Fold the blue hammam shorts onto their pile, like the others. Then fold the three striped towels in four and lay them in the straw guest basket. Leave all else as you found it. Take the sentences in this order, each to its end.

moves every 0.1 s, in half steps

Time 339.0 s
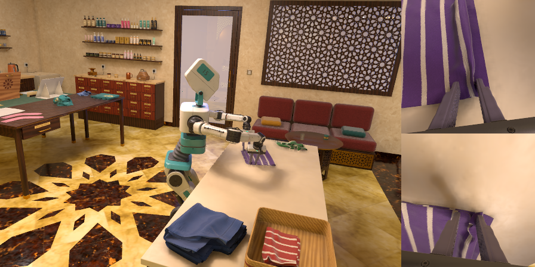C517 R607705754498590544400498499032e557627673 L604705817500590456400499498032e548652896

R490506500 L491506501
R484506499 L484506502
R480506499 L481506501
R486506498 L486506500
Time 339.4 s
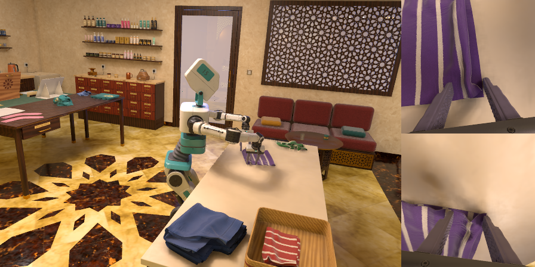C517 R605705754498590544400499498057e556627671 L602705817500590456400499498059e546652897

hold
hold
hold
R493500500498500504500 L494502499501500504500
R488496504 L489496498
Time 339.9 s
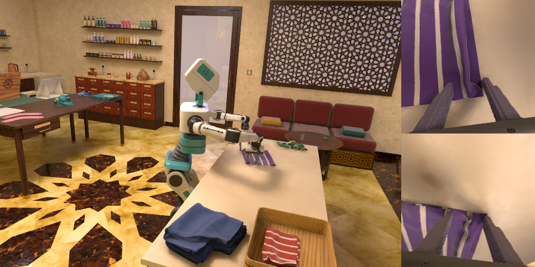C517 R604705754498590544400499499060e555627670 L601705817500590456400499498059e546652897

R480496507499500506500 L478496493501500504500
R470496506 L470496492
R462496505 L463498492500500503500
R456498504 L458498493
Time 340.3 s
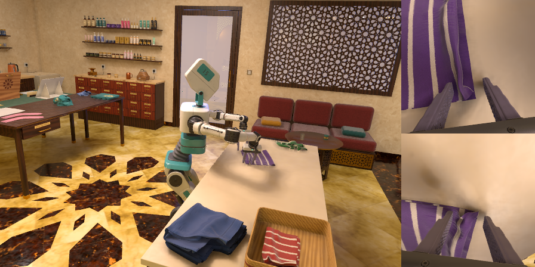C517 R598704755496590544400496499060e554626669 L595704816498590456400497498058e544652899

R455500502 L458500493
R460498502 L461498493
R466486500500498497500e484486484 L468486496499500496500
R473474500500498493500 L473474497500500493500
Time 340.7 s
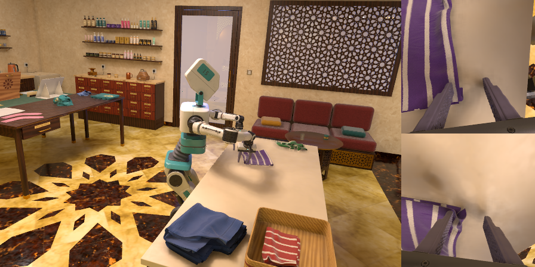C517 R589703756497590544400497498060e550625665 L587703814499590456400498498058e540651902

R484468499498500490500 L484468499504500492500
R497468500494500492500 L497466500507500493500
R507462500493500493500 L506462501507500493500
R510464500493500493500 L506464501507500493500
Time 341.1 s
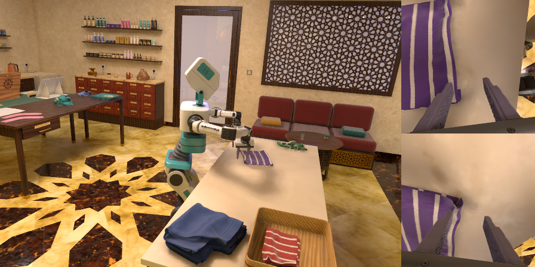C517 R588695756503591540400504498060e548621664 L585695814505591460400504498058e540647903

R508472501494500495500 L503472500507500495500
R507482503 L502482499
R504492502499500498500 L502492499502500499500
R503496500
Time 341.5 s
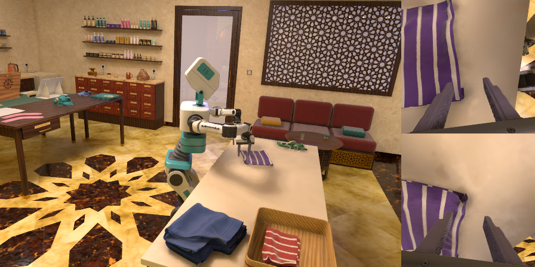C517 R589691756506592538400507498060e549618665 L586691814507592463400507498058e542645902

L500500500
hold
R500502500500500500526 L500500500500500500528
R503500500498498501500
